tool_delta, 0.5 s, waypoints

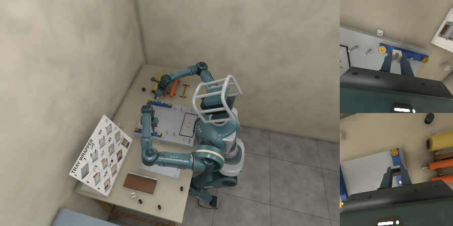R -165 1202 1128, -43 90 10, 26 2 96, 21. L -185 1204 821, 0 100 0, -98 0 22, 23. Base. Camera 1334, -4 78 62, 100 5 0

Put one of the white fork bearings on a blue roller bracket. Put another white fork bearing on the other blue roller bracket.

R500500500500500500491 L479512498500499505491
